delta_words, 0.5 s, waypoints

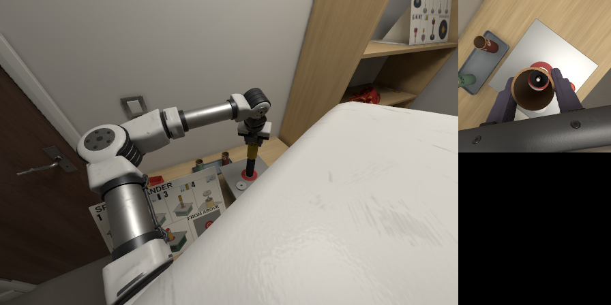R 101 381 500, 12 91 39, 96 -1 -27, 43. Base. Camera 705, 0 66 75, 100 0 0

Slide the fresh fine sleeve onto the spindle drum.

R down 60 away 1 tipaway 0 close 2 B500500500
